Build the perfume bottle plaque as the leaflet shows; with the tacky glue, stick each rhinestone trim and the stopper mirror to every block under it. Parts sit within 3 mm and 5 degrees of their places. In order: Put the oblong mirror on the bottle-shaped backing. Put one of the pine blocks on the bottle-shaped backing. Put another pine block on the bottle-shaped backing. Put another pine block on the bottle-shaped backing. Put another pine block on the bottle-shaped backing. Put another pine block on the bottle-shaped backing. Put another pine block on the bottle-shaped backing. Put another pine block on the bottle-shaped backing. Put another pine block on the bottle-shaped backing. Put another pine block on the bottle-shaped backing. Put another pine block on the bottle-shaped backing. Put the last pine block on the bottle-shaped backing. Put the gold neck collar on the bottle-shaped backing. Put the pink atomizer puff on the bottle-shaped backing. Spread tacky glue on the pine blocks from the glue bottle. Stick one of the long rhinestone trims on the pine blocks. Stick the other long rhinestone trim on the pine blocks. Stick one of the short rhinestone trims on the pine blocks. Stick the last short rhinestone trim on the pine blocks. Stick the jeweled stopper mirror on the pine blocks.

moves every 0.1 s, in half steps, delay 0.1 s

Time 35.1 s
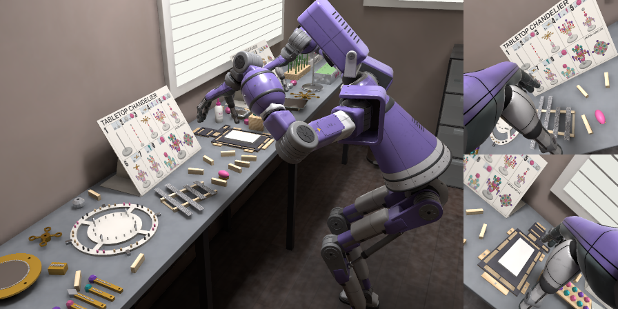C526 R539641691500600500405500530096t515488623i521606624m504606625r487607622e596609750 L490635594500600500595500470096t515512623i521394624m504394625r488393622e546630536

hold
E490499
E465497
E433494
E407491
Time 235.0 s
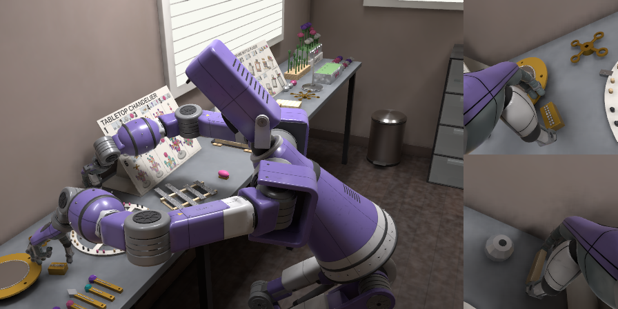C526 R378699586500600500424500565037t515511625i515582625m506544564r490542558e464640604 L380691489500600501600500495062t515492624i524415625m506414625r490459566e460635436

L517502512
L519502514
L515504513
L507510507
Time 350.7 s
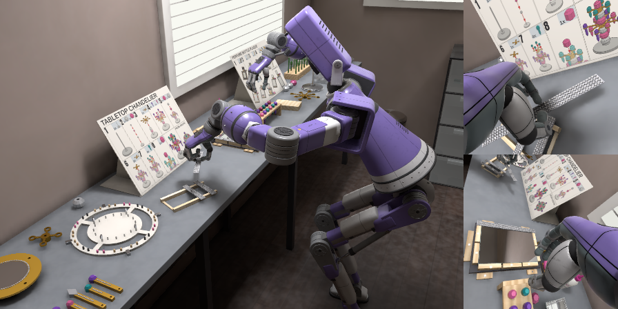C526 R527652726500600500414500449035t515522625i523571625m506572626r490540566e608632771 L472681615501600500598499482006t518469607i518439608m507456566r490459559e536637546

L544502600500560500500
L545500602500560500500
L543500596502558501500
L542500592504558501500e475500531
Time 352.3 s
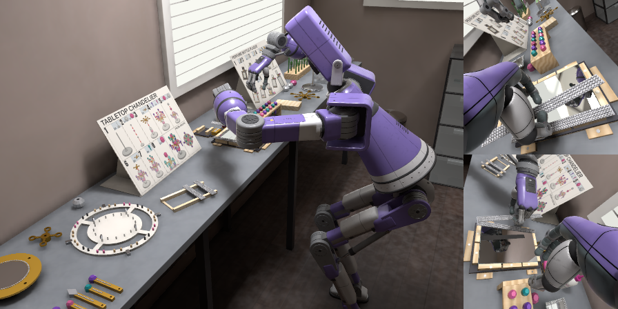C526 R527652726500600500414500449035t515522625i523571625m506572626r490540566e608632771 L506682690504600507461508408006t518469607i519439608m507456566r490459559e514645594

L529528565502524501500
L520532546e500512541
L510520522
L503504505
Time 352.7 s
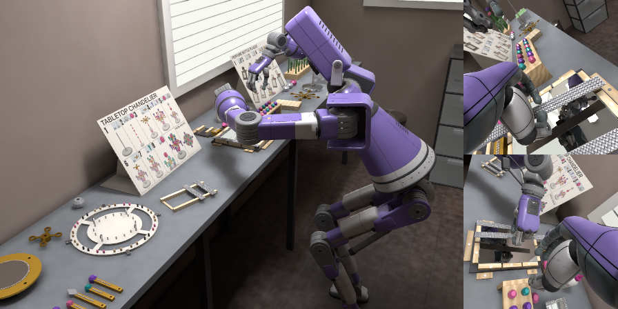C526 R527652726500600500414500449035t515522625i523571625m506572626r490540566e608632771 L510687699504600508455509411006t518469607i519439608m507456566r490459559e514648605

hold
hold
L510506524497500495500
L521510550493500489500
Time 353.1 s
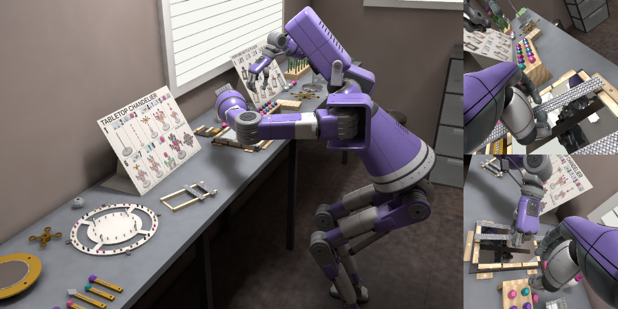C526 R527652726500600500414500449035t515522625i523571625m506572626r490540566e608632771 L510687700505600507455509411006t518469607i519439608m507456566r490459559e514648607

L528514567492498485500
L527514565492498485500
L522524546495500489500
L513532528499500494500e510512532
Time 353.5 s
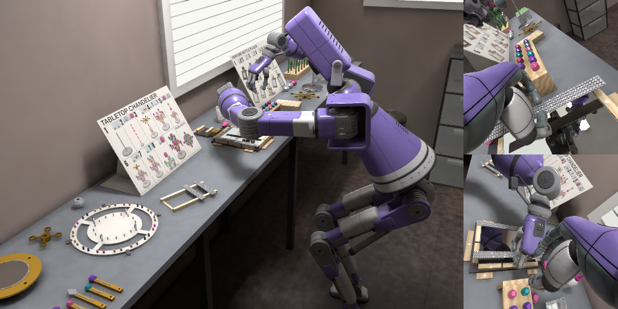C526 R528652726500600500414500449035t515522625i523571625m506572626r490540566e608632771 L517693714516599501456508410006t518469607i519439608m507456566r490459559e517651622

L503532512
L500524502
L502516500
hold
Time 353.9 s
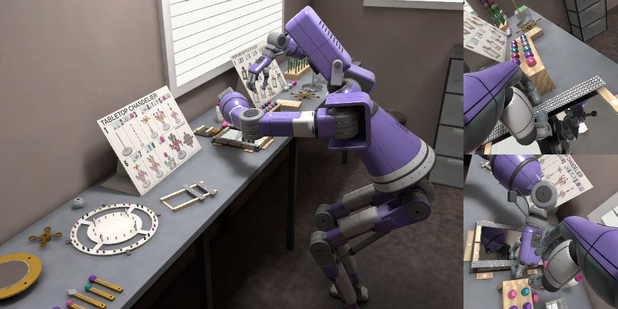C526 R527653726500600500414500449035t515522625i523571625m506572626r490540566e608632771 L517697714516599502457509410006t518469607i519439608m507456566r490459559e518653623

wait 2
L498500500
L498502500
L500506500498500499500
L500506500
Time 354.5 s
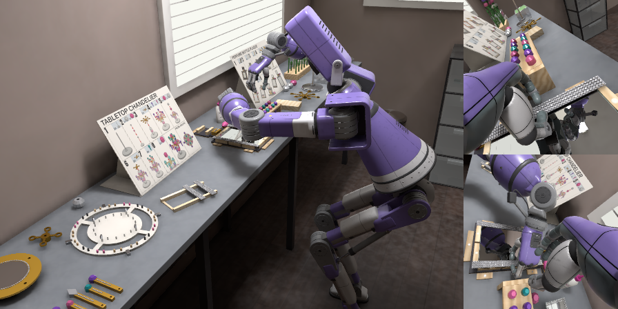C526 R527652726500600500414500449035t515522625i523571625m506572626r490540566e608632771 L517697714516599501457509410006t518469607i519439608m507456566r490459559e518653624

L500504500500500500500
hold
hold
Lt500499500i500503499
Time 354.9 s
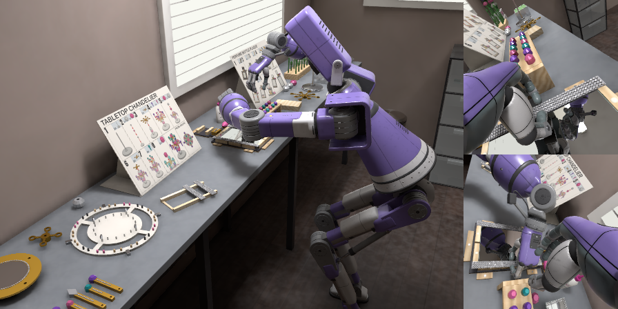C526 R528652726500600500414500449035t515522625i523571625m506572626r490540566e608632771 L517698714517599501457508410006t518469607i519439608m507456566r490459559e518653624

Lt500500501i500501500
Lt500501500i500499500
Lt500502500i500498500
Lt500503501i500497500
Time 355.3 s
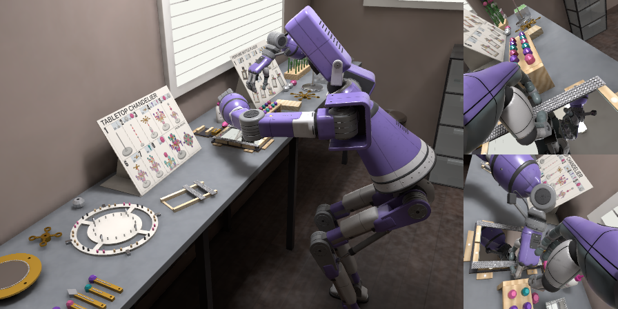C526 R528652726500600500414500449035t515522625i523571625m506572626r490540566e608632771 L517698714516599501457508410007t518469607i519439608m507456566r490459559e518654624

Lt500502500
hold
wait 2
L500498500t500501500
L500490500
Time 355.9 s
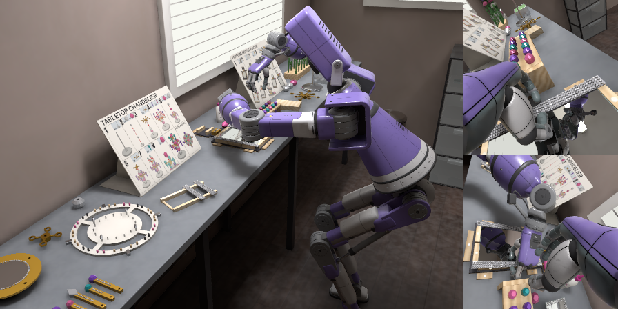C526 R527652726500600500414500449035t515522625i523571625m506572626r490540566e608632771 L517698714517599501457508410010t518471607i519436608m507456566r490459559e518653624

L498476499501500504500t500499500i500499500m500500502r500500501
L489468497499502513500i499499500m500500505r500501504
L478464493498502525500m500500506r500501505
L478472493499502527500m500500505r500501505
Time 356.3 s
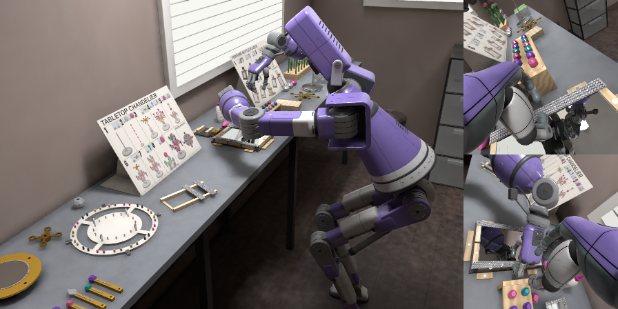C526 R527652726500600500414500449035t515522625i523571625m506572626r490540566e608632771 L515693714510600501455505411010t518471607i518435608m507457570r490459562e517648623

L486486495
Lm500500502
hold
hold
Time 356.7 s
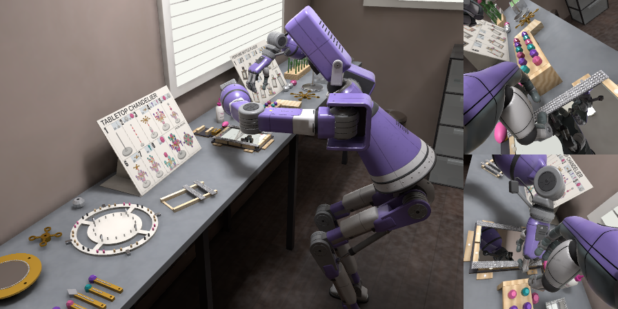C526 R527653726500600500414500449035t515522625i523571625m506572626r490540566e608632771 L512690713500600500455500411010t518471607i518435608m507457574r490460566e517646622

L507512496
L513526493e497506488
L511528493
L509522496
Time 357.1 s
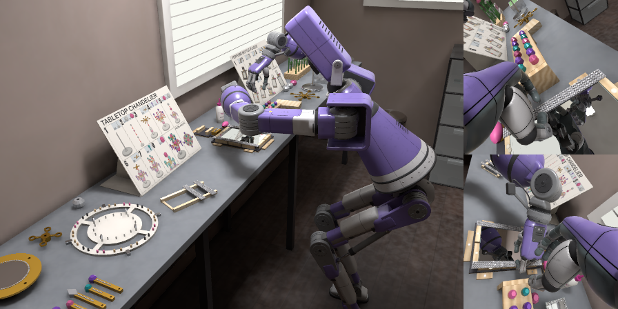C526 R527652726500600500414500449035t515522625i523571625m506572626r490540566e608632771 L514694712500600500455500411010t518471607i518435608m507457574r490460566e517647620

L505520497
L501514498
L500508500
L500506500
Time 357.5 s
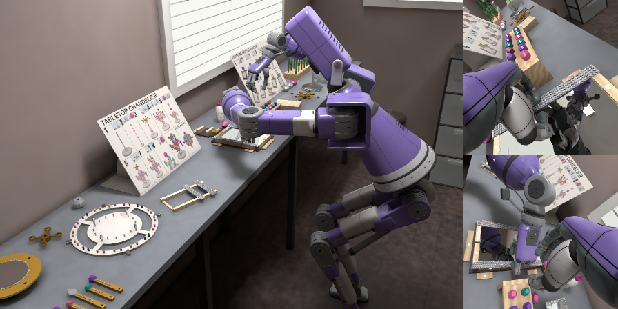C526 R527652726500600500414500449035t515522625i523571625m506572626r490540566e608632771 L515697712500600500455500411010t518471607i518435608m507457574r490460566e517649620

L500506500498500500500
Li499500500
hold
hold
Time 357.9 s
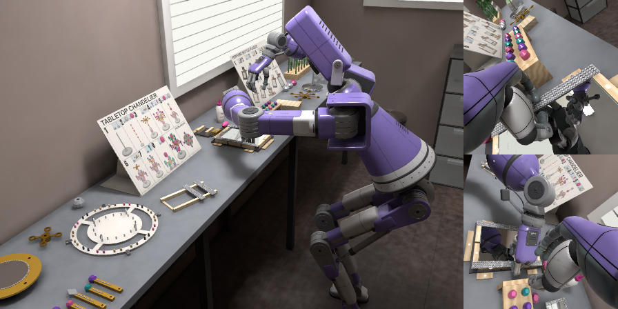C526 R528652726500600500414500449035t515522625i523571625m506572626r490540566e608632771 L515697712500600500455500411009t518471607i518436607m507457574r490460566e517649620

L500482498t499504500i499495501
L499458494500496500500i499494501
L491436473500476500500i499496500
L483434449500454500500i500499500e485440423
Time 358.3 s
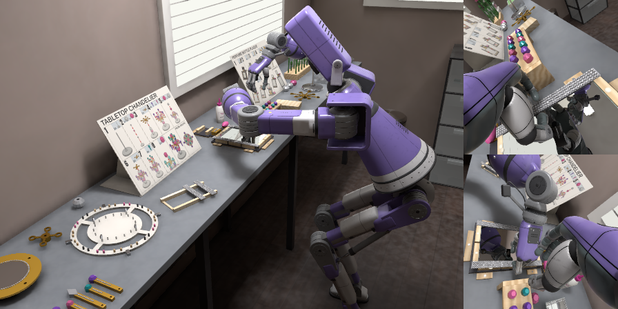C526 R527653726500600500414500449035t515522625i523571625m506572626r490540566e608632771 L514689709500600500462500408016t517474607i517431608m507457574r490460566e516645616

L474450424500442500500i500501500
L469476405500438500500
L465494395500438500500
L465500395500438498500
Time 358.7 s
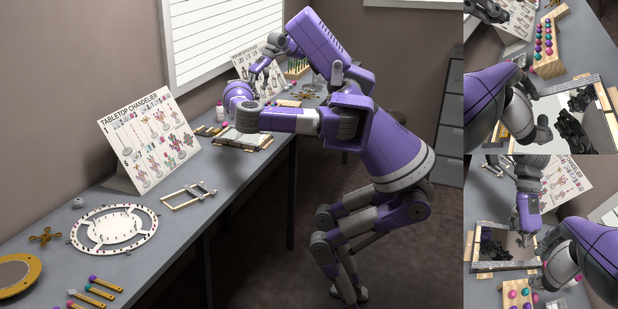C526 R527652726500600500414500449035t515522625i523571625m506572626r490540566e608632771 L508683693499600500500500400016t517475607i517431608m507457574r490460566e515635592

L463500396500438498500e522472401
L464500398500438498500
L464500393500436498500
L464500393500436500500
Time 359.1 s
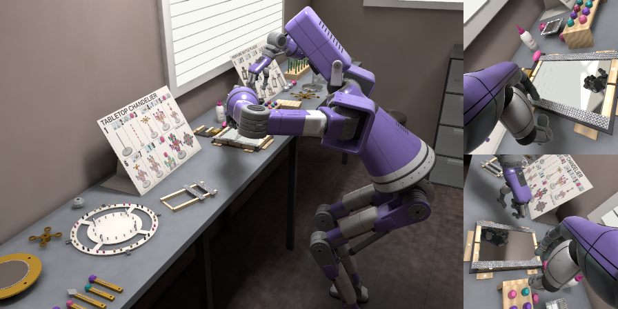C526 R528653726500600500414500449035t515522625i523571625m506572626r490540566e608632771 L501683670500600501545500411016t517475607i517431608m507457574r490460566e521631571

L463500394498438500500
L463500396498440499500e535498442
L464500393498436499500e537496441
L464500393500436498500e535498452
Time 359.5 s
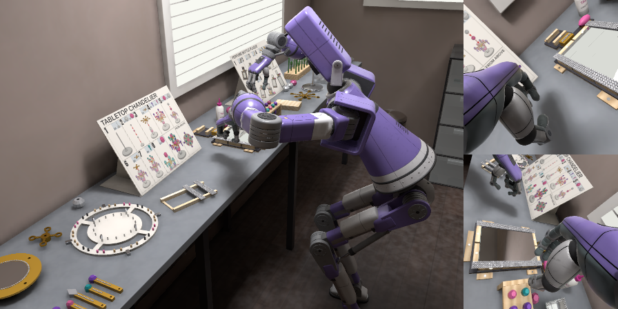C526 R527652726500600500414500449035t515522625i523571625m506572626r490540566e608632771 L492682644500600501584500446016t517475607i517431608m507457574r490460566e529631556

L463502396499436496500
L464500398497438497500
L464500398498438499500
L464500398498440499500
